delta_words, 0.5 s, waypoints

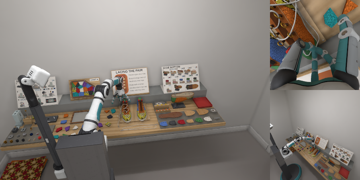R -205 1080 1540, 1 100 -1, -10 1 99, 0, tips 0 -7 135, 91 -30 144, 6 4 137, -5 5 137, -92 -30 144. Base. Camera 1203, -3 53 85, 100 5 0

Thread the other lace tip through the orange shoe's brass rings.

R right 2 up 8 away 2 tipaway 0t500507494i500501501m493495494r505495495l500500500 B500500500
